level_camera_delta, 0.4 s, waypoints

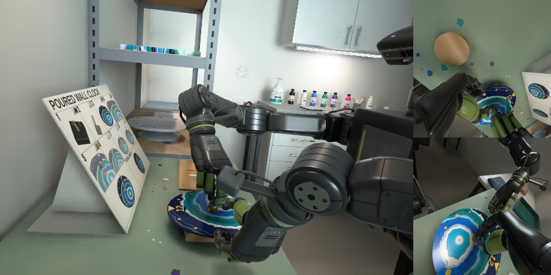R 41 270 560, 0 100 1, 43 1 -90, 9, tips 15 35 125, 24 58 125, 6 59 125, -10 40 66, -21 39 60. L 55 255 442, -33 25 91, 7 -95 29, 35, tips 15 -23 124, 21 -72 125, 4 -74 126, -12 -76 122, -27 -80 110. Base. Camera 1181, 2 24 97, 100 -9 0

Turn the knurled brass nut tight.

R500508500500503500501t500500500i501500500m500500500r500500500l500500500 L500500500500500500499t500500500i500500500m500500500r500500500l500500500 B500500500
